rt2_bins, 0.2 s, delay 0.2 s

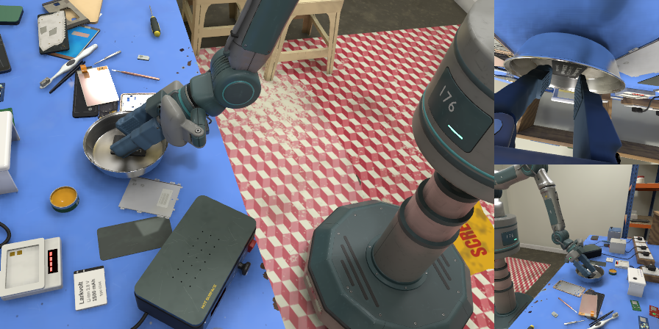R 760 -102 38, 77 -10 -63, 19 98 7, 41. Camera 744 438 643, -25 -58 -77, -96 28 10

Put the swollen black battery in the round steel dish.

0 128 128 128 128 128 128 95
